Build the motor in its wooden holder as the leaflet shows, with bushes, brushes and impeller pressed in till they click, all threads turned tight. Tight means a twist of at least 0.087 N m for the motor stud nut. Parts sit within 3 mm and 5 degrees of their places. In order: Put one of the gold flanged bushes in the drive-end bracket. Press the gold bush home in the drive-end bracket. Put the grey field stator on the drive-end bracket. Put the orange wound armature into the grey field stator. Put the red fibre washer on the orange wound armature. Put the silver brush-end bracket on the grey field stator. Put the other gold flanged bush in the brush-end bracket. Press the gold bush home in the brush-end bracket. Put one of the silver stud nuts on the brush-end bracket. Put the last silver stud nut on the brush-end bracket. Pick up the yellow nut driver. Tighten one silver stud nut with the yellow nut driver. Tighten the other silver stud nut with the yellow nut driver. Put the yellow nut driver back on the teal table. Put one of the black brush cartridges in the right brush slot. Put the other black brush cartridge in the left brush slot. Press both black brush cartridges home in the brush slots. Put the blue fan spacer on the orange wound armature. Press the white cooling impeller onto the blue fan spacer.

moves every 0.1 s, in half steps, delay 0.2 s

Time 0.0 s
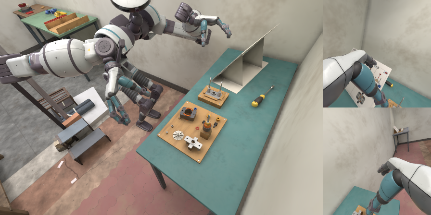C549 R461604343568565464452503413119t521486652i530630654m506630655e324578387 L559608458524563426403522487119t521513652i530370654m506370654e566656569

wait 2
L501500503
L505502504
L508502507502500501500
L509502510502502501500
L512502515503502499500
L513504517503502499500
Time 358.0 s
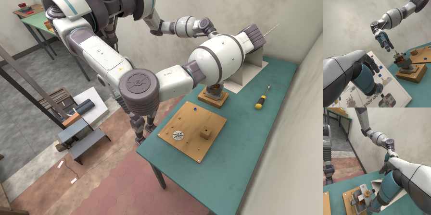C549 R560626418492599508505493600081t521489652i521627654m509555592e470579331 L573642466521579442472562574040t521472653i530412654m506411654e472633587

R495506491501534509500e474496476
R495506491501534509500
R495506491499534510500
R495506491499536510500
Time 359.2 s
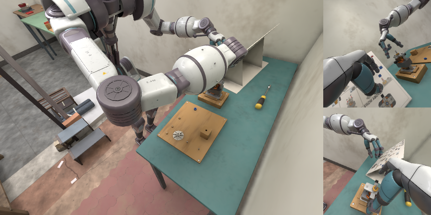C549 R557636415481597515563501578082t521489652i521627654m509555592e459578322 L573642466521579442472561574040t521472653i530412654m506411654e472633587

R500510500
hold
hold
hold
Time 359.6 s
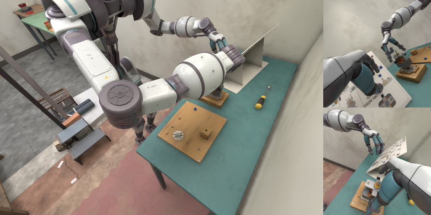C549 R557641415481597515564500577082t521489652i521627654m509555592e459581323 L573642466521579442472561574040t521472653i530412654m506411654e472633587

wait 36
R500506500
R500514500
R498522501e500504500
R497526499
R499524498
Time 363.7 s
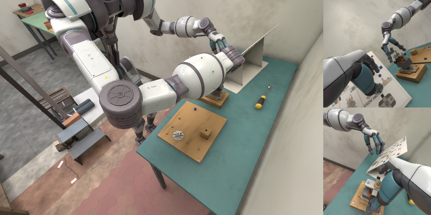C549 R557643415481597515564500577082t521489652i521627654m509555592e459581323 L573642466521579442472561574040t521472653i530412654m506411654e472633587

R500520500
hold
R500504500
hold
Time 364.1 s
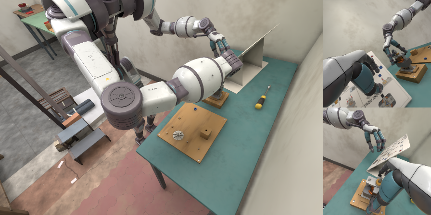C549 R557647415481597515564500577082t521489652i521627654m509555592e458583323 L573642466521579442472561574040t521472653i530412654m506411654e472633587

Rt500507501i500493501
Rt500510501i500490501
Rt500512501i500488501
Rt500503501i500497501
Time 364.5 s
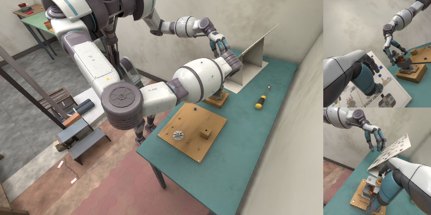C549 R557647415481597515564500577073t521494653i521621654m509555592e458583323 L573642466521579442472561574040t521472653i530412654m506411654e472633587

Rt500513503i500486503m500500498
Rt501527503i502473503m500499496
Rt501539501i502461501
Ri503462501m500500496
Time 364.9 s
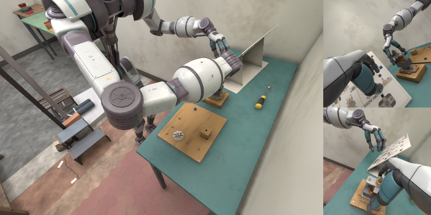C549 R557646415481597515564500577068t522498654i522619655m509554590e458583323 L573642466521579442472562574040t521472653i530412654m506411654e472633587

Ri503464500m500500496
Rt502532499i503468499m500500496
Rt501532499m500500496
Rm500500496
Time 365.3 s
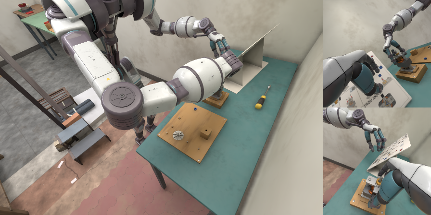C549 R557647414481597515564500577060t521503655i522613656m509554585e459583323 L573642466521579442472561574040t521472653i530412654m506411654e472633587

Rm500500496
Rm500500497
Rm500501498
Rm500501498
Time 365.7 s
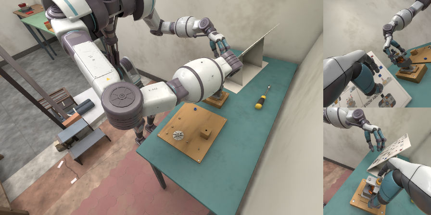C549 R557647414481597515564500577060t521503655i522613656m509554580e458583323 L573642466521579442472561574040t521472653i530412654m506411654e472633587

Rm500502499
Rm500501499
hold
hold
hold
Rt502532499
Ri502468499
hold
hold
hold
hold
hold
hold
hold
hold
hold
hold
hold
hold
hold
hold
hold
hold
hold
hold
hold
hold
hold
hold
hold
hold
hold
hold
hold
hold
Rt501532499
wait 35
Rt501525500i502474500
Rt500510501i500490501
R500498500t500499500i500501500
R500490500
R500476500
R500452500
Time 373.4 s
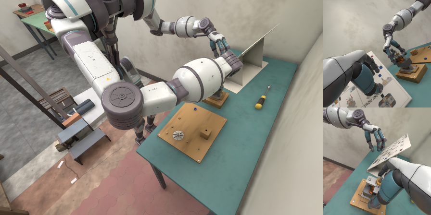C549 R557646414481597515564500577064t521501655i521615656m509556579e458583323 L573642466521579442472561574040t521472653i530412654m506411654e472633587

R500434500
R500424500t500499500i500502500m500499503e504454491
R500424500t500496499i500504499m500498508
R500438500t500495499i500505499m500498509
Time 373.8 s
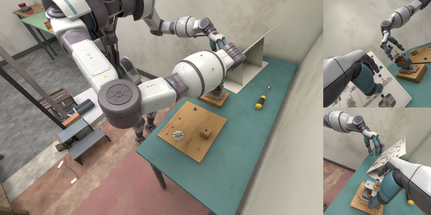C549 R557634415481597515564500577063t521501655i521614656m509556579e459577322 L573642466521579442472562574040t521472653i530412654m506411654e472633587

R500460500t500495499i500504499m500499509
R500480500i500503499m499501506
Rm499501504
Rm500501503
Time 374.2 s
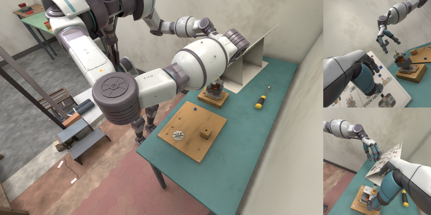C549 R557625415481597515564500577070t521496654i521620655m509554590e459572321 L573642466521579442472561574040t521472653i530412654m506411654e472633587

R502500499t500499500i500501500
hold
hold
hold
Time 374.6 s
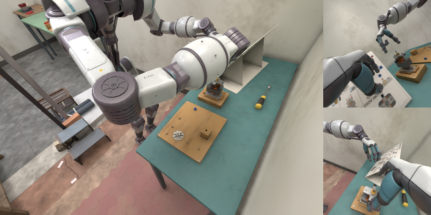C549 R557625415481597515564500577073t521495654i521621654m509555593e459572321 L573642466521579442472561574040t521472653i530412654m506411654e472633587

hold
Rt500499500i500501500
Rt500497500i500504500
Rt501494499i501506499
Rt501493498i501506498
hold
Ri500503499
hold
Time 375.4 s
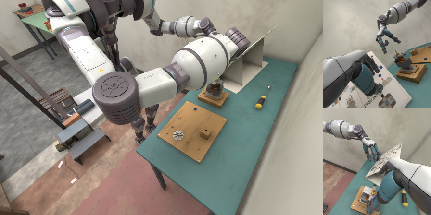C549 R557625415481597515564500577082t522488652i522627653m509555593e459572321 L573642466521579442472561574040t521472653i530412654m506411654e472633587

hold
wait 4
R497498499499500498500t500509502i500490502
R493496497t500512502i500487502
R487494489497500495500t500514501i500485501
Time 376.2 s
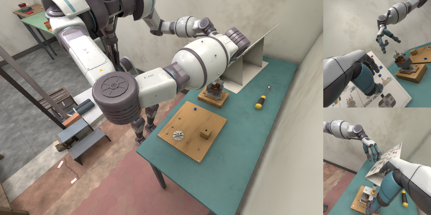C549 R557625415481597515564500577085t522487652i522629653m509555593e459572321 L573642466521579442472561574040t521472653i530412654m506411654e472633587

R479496485496502490500t500513500i500488500
R471498483496502486500t500511500i500489500
R467504480497502483500t500510500i500490497e451494469
R469508479495502480500t500509497i500490492
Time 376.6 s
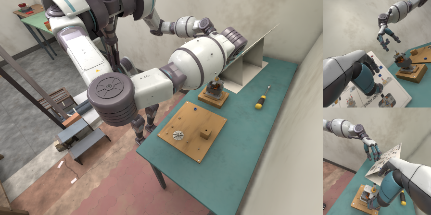C549 R554624412486598513564499577059t522504653i522611654m509555593e453571317 L574642466521579442472562574040t521472653i530412654m506411654e472633587

R472510482492502479500t501510490i502490487
R472514484492502479500t502511483i503491484
R472514484493502481500t502509483i502491489
R472516484495504480500t501507489i502491494
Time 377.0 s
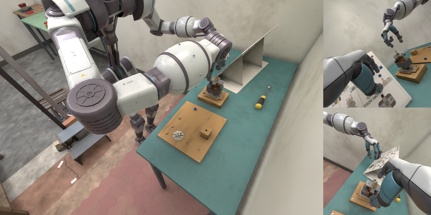C549 R548626408502600508565492576035t523519644i524595641m509555593e443570311 L573642466521579442472562574040t521472653i530412654m506411654e472633587

R473516483492504479500t500507496i501490499
R470522481492502479500t500509499i501495500
R466528479493502481500t500503501i499500500
R462536476494502487500t501502499i501496498m500500498
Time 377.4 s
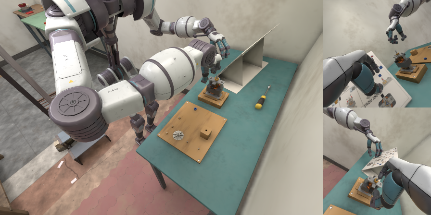C549 R544629405515599503565488575022t524527634i526584635m509555593e433573307 L573642466521579442472562574040t521472653i530412654m506411654e472633587

R463540474496504490500t500498500i500498500m499500500e447518486
R465544474497502495500t500502499e452518490
R467550476498502497500i500499500m500500501e456522494
R471550480498502501500t500510497i501492497m501500497
